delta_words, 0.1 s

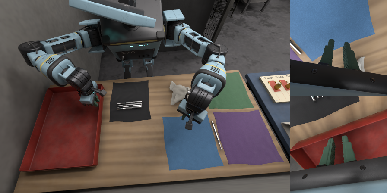R -286 643 345, 0 100 0, -6 0 -100, 17. L 177 641 241, -1 100 -1, -81 0 59, 20. Base. Camera 1597, -3 86 51, 100 4 0

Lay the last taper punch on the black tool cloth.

R right 0 L right 40 down 2 near 7 ccw 8 B500500500
